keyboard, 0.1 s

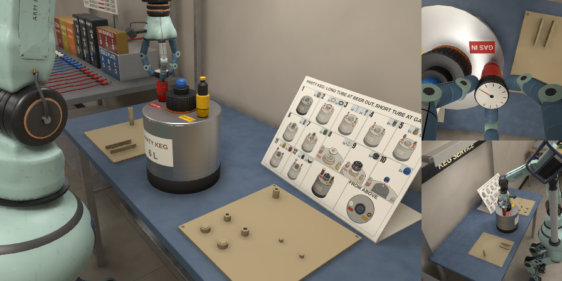R -136 268 999, 0 100 0, -25 0 97, 37, tips 0 -27 147, 23 13 147, -23 13 147. Base. Camera 556, 0 43 90, 100 -1 0

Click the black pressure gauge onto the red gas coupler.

> r1 z8 thumb 0 -5 0 index 4 2 0 middle -4 2 0
